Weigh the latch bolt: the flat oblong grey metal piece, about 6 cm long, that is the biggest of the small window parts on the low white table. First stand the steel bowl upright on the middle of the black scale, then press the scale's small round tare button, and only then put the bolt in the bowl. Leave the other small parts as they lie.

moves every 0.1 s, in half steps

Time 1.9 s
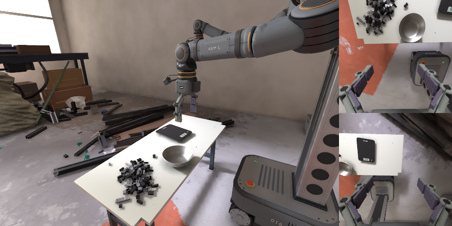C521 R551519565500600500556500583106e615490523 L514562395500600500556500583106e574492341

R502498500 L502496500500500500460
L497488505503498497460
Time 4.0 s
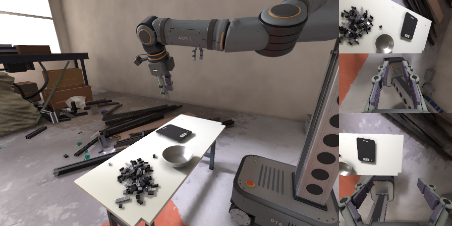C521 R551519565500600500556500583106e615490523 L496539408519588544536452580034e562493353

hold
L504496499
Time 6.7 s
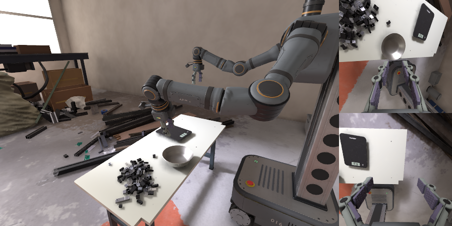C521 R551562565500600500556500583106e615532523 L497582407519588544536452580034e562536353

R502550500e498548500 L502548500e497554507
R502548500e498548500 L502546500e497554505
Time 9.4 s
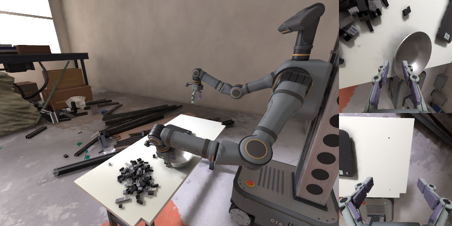C521 R551599565500600500556500583106e615570523 L498627412520587544535451580034e563579357

L510528516
L506516509
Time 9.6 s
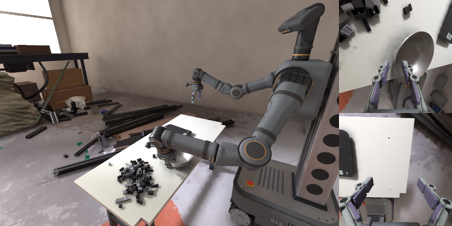C521 R551599565500600500556500583106e615570523 L499629413520587544535451580034e563581359

hold
hold
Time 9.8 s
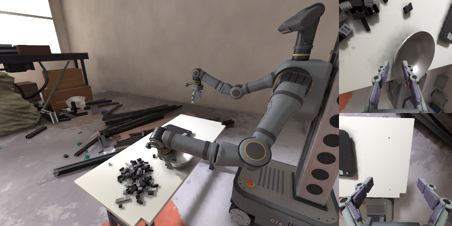C521 R551599565500600500556500583106e615570523 L499630414520587544535452580034e563581359

L502498500500498500466
hold
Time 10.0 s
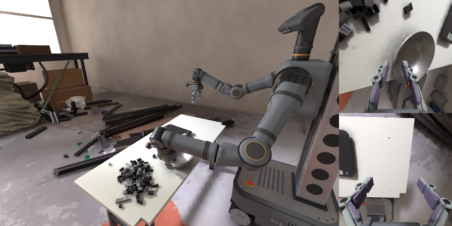C521 R551599565500600500556500583106e615570523 L499630414520587544535451580034e564581359

hold
hold
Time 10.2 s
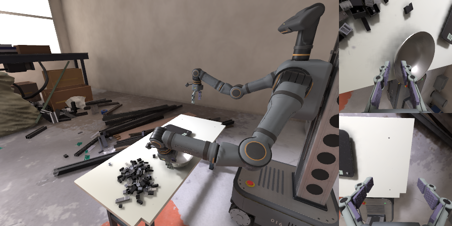C521 R551599565500600500556500583106e615570523 L499630414520587544534451580023e564581359

hold
hold
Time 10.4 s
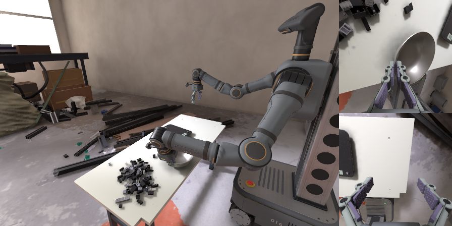C521 R551599565500600500556500583106e615570523 L499630414520587544534451580004e564581359

hold
hold
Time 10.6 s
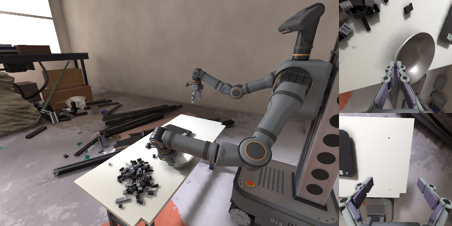C521 R551599565500600500556500583106e615570523 L499630414520587544534451580003e564581359

L500496500
L502478500
